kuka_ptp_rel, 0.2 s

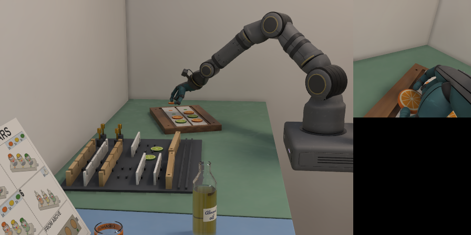R joints 42 43 12 87 -19 3 57, 593 -301 920, 50 25 -83, 43 -90 -1, 23, tips 14 15 90, 13 64 92, 5 38 53. Torso joints 551. Base. Camera 357 1613 1370, 11 -96 -25, -99 -11 -1

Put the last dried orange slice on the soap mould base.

PTP_REL {A1 0.82, A2 7.64, A3 -0.02, A4 -13.02, A5 0.39, A6 5.23, A7 -1.05}
GRIP(7.9)
